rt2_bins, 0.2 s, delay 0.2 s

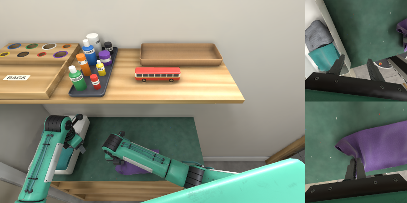R 446 77 883, 0 -1 -100, -23 -97 1, 4. L 528 266 988, 0 1 -100, -70 -72 0, 60. Base. Camera 132 -17 1690, 64 -16 -75, -24 -97 0

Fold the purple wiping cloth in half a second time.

0 122 98 140 162 121 127 255 128 128 128 128 128 128 116 128 128 128
